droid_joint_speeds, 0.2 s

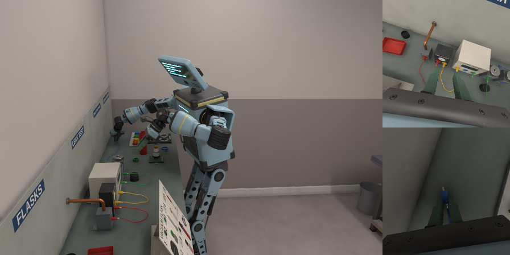R joints 72 62 -88 50 66 -55 78, 453 -716 833, 9 -43 -90, -97 -23 2, 14. L joints 113 71 -86 126 73 -73 48, 472 300 1174, 63 -10 -77, -17 -99 -1, 31. Torso joints 504. Base. Camera 779 1719 1776, -37 -87 -32, -93 38 2

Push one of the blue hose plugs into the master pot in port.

[0.14, 0.17, 0.00, 0.48, -0.21, -0.21, 0.20, 1.00, 0.00, 0.01, 0.00, 0.00, 0.00, 0.00, 0.00, 0.71, 0.000, 0.000, 0.000, 0.00]
